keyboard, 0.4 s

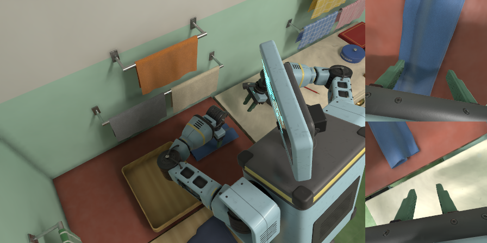R 312 1110 832, -31 94 -11, -30 1 95, 40. L 121 1159 663, 1 100 -1, 55 -1 -84, 84. Base. Camera 1220, -3 83 55, 100 3 0

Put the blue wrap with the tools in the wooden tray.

R> d4 r1 w1 j1 L> d3 f1 s1
